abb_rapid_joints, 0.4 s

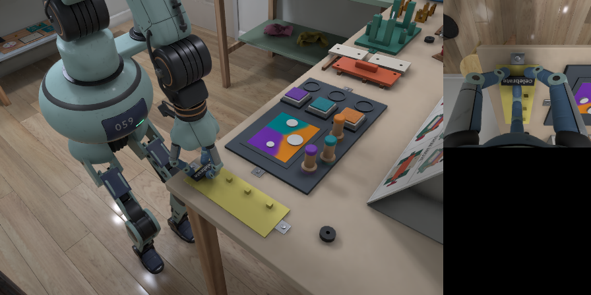R joints 4 22 116 1 32 -67, 407 -30 14, 0 0 -100, 47 88 0, 30, tips 0 -23 147, 20 11 146, -20 11 146. Torso joints 206. Base. Camera 822 -320 541, -55 47 -69, 70 70 -9
MoveAbsJ [4.0,21.7,116.2,1.4,31.9,-67.1], vmax, fine, tool0;
g_MoveTo 29.8;
Set_thumb [0.0,-23.1,146.6];
Set_index [19.5,10.9,146.1];
Set_middle [-20.2,11.5,146.4];
Set_torso [205.6];
Set_base [0.0,0.0,0.0];

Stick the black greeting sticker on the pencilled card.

MoveAbsJ [3.9,22.0,115.4,1.4,32.3,-67.1], vmax, fine, tool0;
g_MoveTo 27.7;
Set_thumb [0.0,-22.3,146.5];
Set_index [18.2,10.4,145.8];
Set_middle [-19.3,10.8,146.3];
